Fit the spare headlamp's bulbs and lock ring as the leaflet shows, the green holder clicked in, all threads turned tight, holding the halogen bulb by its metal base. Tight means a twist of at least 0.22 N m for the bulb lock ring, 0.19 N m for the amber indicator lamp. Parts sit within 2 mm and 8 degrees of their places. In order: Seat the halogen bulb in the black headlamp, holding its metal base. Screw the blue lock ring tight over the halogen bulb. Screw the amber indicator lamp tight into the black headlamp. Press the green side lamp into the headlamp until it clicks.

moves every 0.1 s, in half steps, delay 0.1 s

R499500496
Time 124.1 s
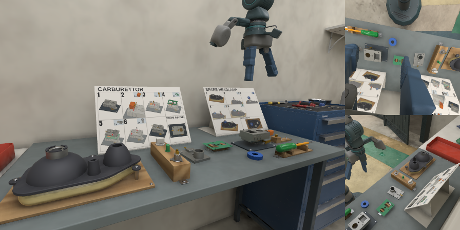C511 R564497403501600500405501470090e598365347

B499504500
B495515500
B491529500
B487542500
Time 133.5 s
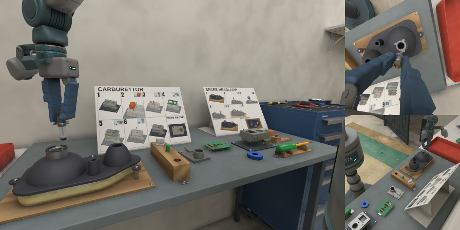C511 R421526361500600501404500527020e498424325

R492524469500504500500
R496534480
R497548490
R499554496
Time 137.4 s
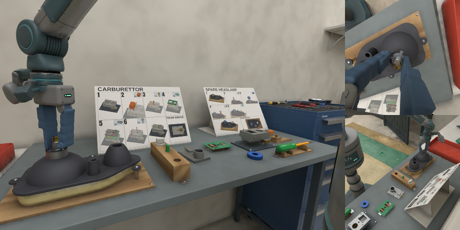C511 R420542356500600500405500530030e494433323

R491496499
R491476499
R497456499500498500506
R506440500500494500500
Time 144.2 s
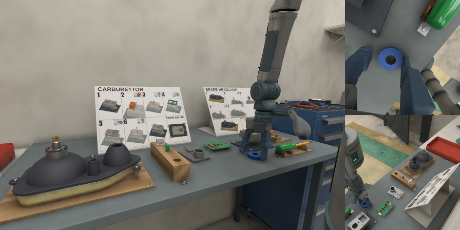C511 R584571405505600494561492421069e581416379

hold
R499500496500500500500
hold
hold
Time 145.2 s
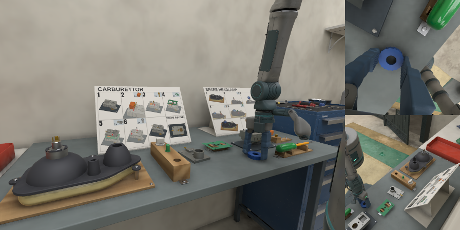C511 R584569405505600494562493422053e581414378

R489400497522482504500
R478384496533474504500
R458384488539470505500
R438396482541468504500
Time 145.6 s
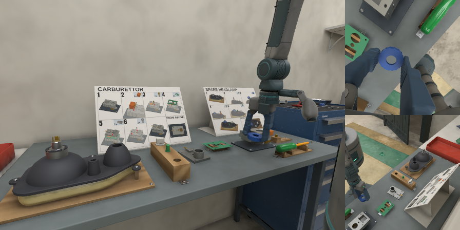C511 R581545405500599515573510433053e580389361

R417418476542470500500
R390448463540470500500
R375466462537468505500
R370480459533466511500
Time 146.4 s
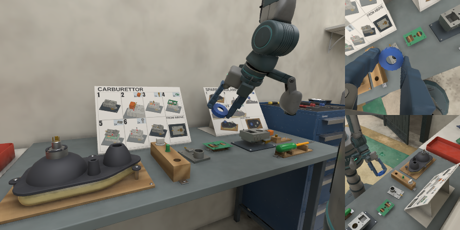C511 R535526391474580554591540485053e552381344

R368500453514466510500
R369504451503466501500
R371508448488466489500
R370508446477466480500
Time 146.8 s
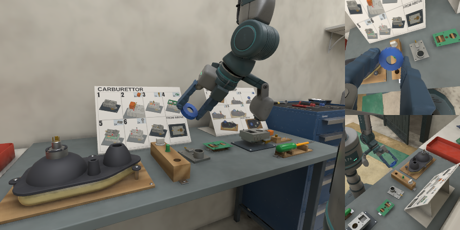C511 R507526381459576550590542509053e538383336

R372508446473466473500
R374510447474466470500
R370510440474466470500
R376510445475468466500
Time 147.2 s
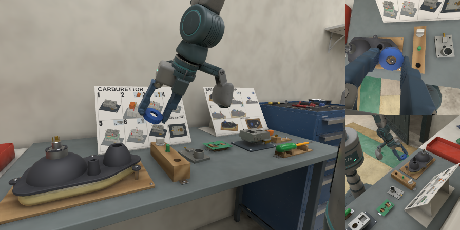C511 R481527370467591526593526526053e529384327

R379510448480470462500
R370510432484466461500
R377510442486468461500
R389512453489472466500
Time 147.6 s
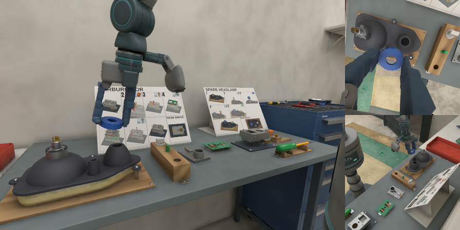C511 R456529359491599509589504545053e513397322

R401512460494476475500
R423512468498482488500
R442510476499490498500
R469506489
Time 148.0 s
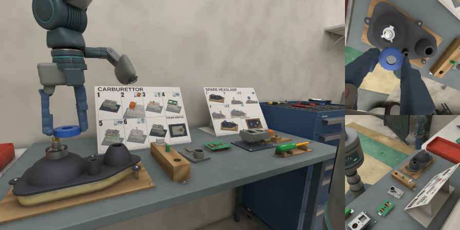C511 R437530351507600505580491559053e501412319

R488504495
hold
hold
hold
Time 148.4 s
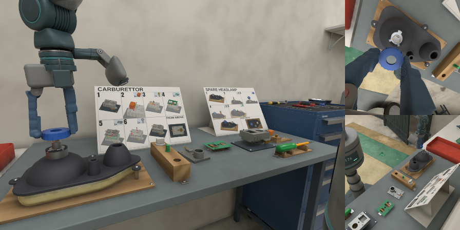C511 R434531350506600505580492559053e500413318

hold
hold
R498502501
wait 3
R487504512
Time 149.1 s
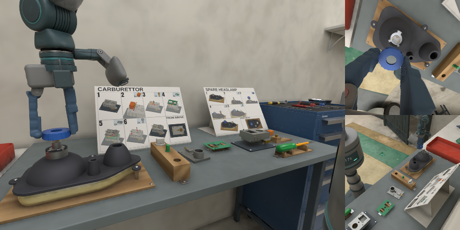C511 R434531351506600505580492559053e500413319

R475508527
R469512535
R471514534
R479522521
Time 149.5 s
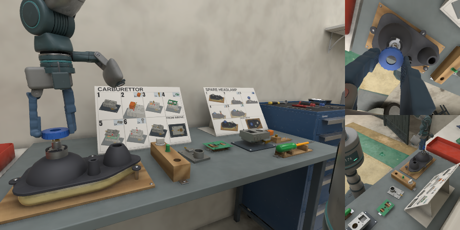C511 R429532357507600505580492559053e498421322

R490532507
R496538499
R499536498
R499528498
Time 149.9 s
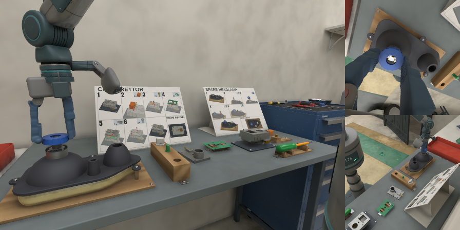C511 R428539359506600505580492559053e496427323

R497516499
R497512499
R499512496
R499512496
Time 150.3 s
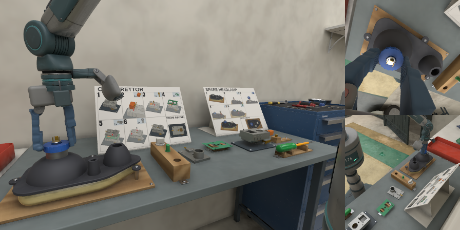C511 R428543359506600505580492559053e496429324

R499512498
hold
hold
R502510493500518500500
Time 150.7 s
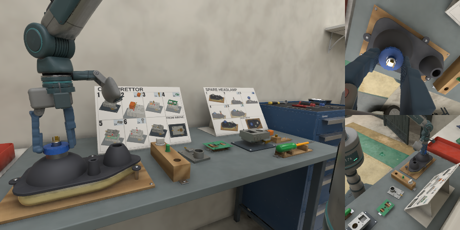C511 R428543359506600505580492559053e496429324

R505510490499538498500
R506510486499556498500
R505510482499568498500
R504510480499574498500
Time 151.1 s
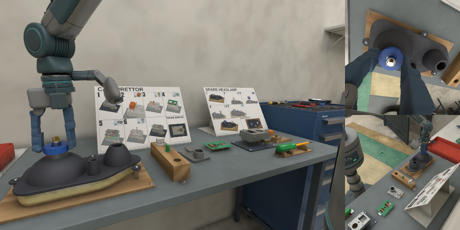C511 R429543357507600503595493532053e496429323

R502510479499576498500
R498510480497576499500
R496510480497576499500
R494510481497576499500
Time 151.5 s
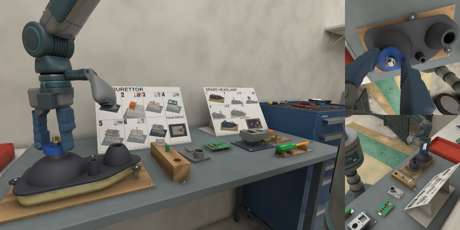C511 R429543353507600499597493477053e496429323

R492510482497576499500
R488510483497574499500
R487510485497574499500
R485510486497576499500
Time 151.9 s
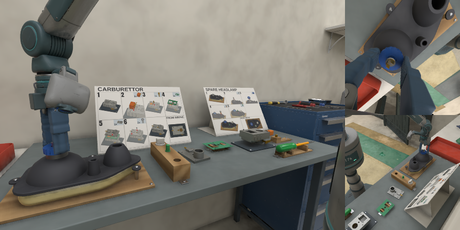C511 R427543351505600496575494434053e495429322

R484510488497576499500
R482510491497574499500
R483510493496574499500
R482510495496576501500
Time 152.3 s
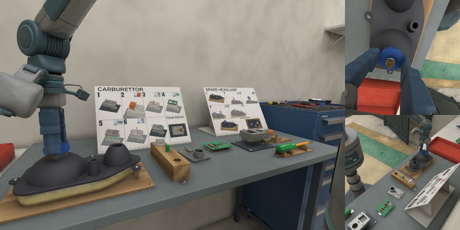C511 R424544348502600494529494404053e495429322

R480510498496576501500
R482510502496574501500
R482510503496574501500
R483510505496576501500
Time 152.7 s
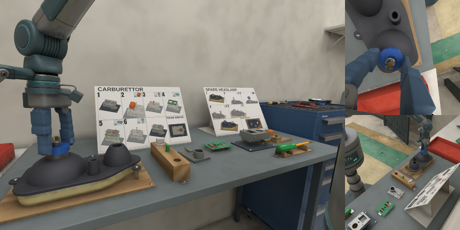C511 R420544348498600494474494404053e494431322

R483510507496576501500
R486510509497574503500
R487510511497572503500
R490510509497562503500
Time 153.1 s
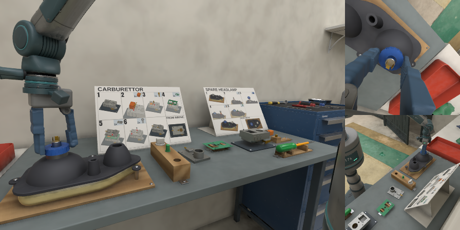C511 R417544350495600496427494432053e494432322

R494508508499546503500
R495508504499526504500
R498508501499514504500
hold
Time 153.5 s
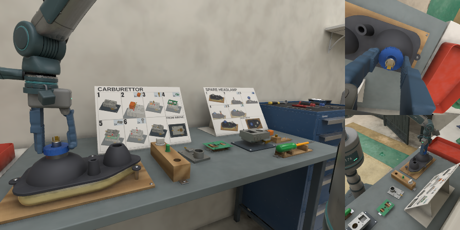C511 R416544352494600498409494459054e494433322

hold
R497510499499506503513
hold
hold
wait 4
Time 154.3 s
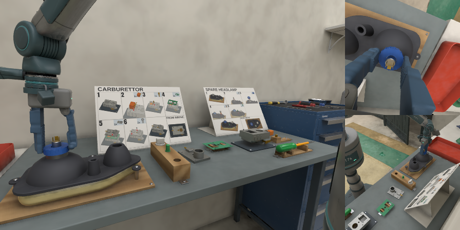C511 R416544352494600498409493459053e494433322

hold
R502504499498504501500
hold
hold
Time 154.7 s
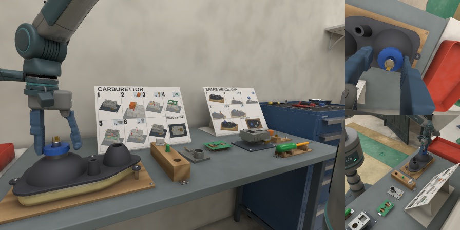C511 R415545352493600497408493462067e494433322

R497498497
R495492497
R495474497
R497456497500498500497
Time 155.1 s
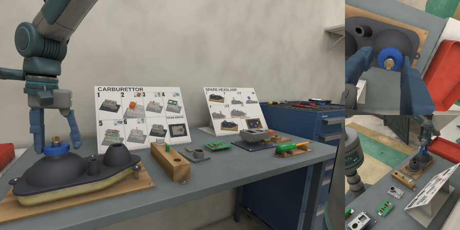C511 R415542352493600497408492462067e494432322

R499440498500496500500
R503434503500494500491
R522450516500484500500
R542474533502472499490
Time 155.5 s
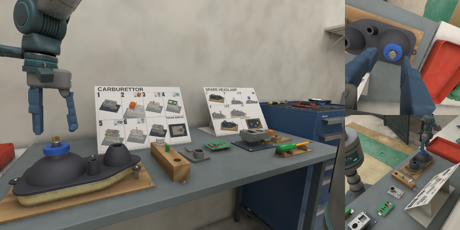C511 R417530354493600497411492456058e498422323

R564492549501458497500
R579500563501446497489
R589504571501438497500
R594504573503434497500
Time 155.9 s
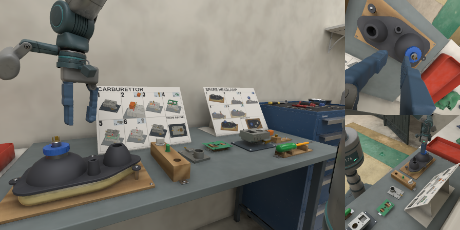C511 R431529365494600496429493430036e503416328

R596504573503434497500
R595506575503434497500
R595508575503434497500
R595512575504434499497
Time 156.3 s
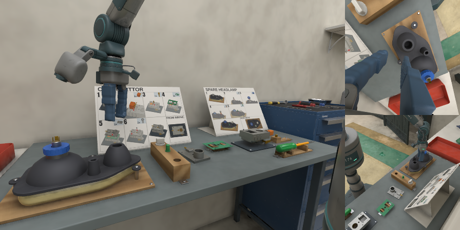C511 R455530383498600496477495403036e514409340

R592522574504434499500
R589536569504434499500
R575552558504440499500
R561558548504450499500
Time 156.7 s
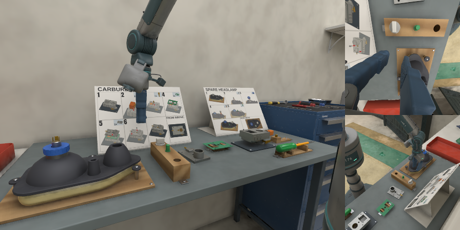C511 R473537399500600497525497403033e522410349

R544554532504468499500
R527542521504484499500
R513524508502494499500
R503508501502498499500
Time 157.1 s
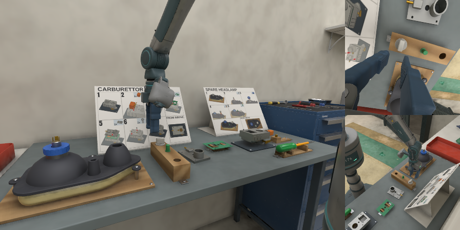C511 R480546404500600498540498408033e523414354

hold
hold
hold
hold
R512508505500500500497
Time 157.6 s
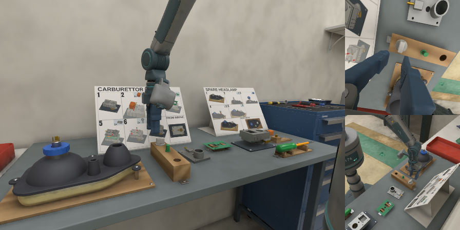C511 R481546404500600499541499409033e523415354

R524516511500500500494
R529528512
R524534509500498500497
R513540502
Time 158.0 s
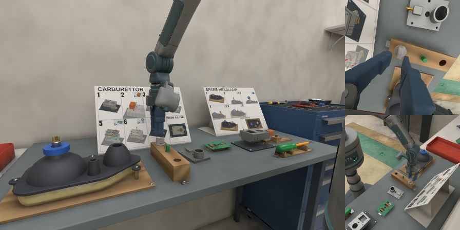C511 R485550407500600499541499409025e525418358

R502536499
R496526501
R495516506
hold
